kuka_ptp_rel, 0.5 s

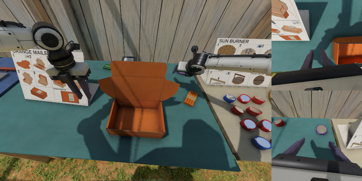R joints 99 40 -121 82 55 -47 79, 694 -320 83, 65 -17 -74, -25 -97 0, 107. L joints 116 49 -116 107 104 -80 54, 443 239 147, 0 0 -100, 2 -100 0, 30. Torso joints 363. Base. Head 0 48. Camera 150 0 511, 67 0 -74, 0 -100 0

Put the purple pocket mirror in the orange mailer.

R: PTP_REL {A1 -0.11, A2 -0.11, A3 0.01, A4 -0.32, A5 0.22, A6 0.11, A7 -0.26}
L: PTP_REL {A1 -0.24, A2 -0.34, A3 0.04, A4 -0.48, A5 0.09, A6 0.04, A7 -0.15}
SET_base({forward 38.1, left 0.4, turn_left 1.82})
